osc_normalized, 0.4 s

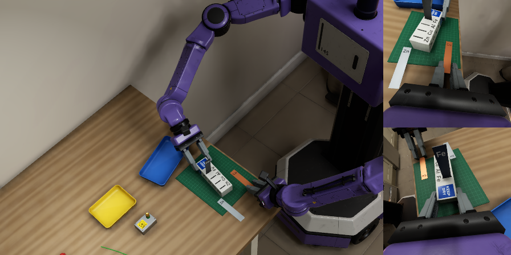R 622 -96 29, 0 76 -65, 100 -1 -1, 45. L 545 78 19, 8 -79 -61, -100 -10 0, 19. Camera 1125 719 1547, -30 -51 -81, -80 60 -8

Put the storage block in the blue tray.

[0.001, 0.002, 0.068, 0.000, 0.000, 0.000, 0.26, 0.000, 0.015, 0.099, 0.020, -0.058, -0.048, 1.00]
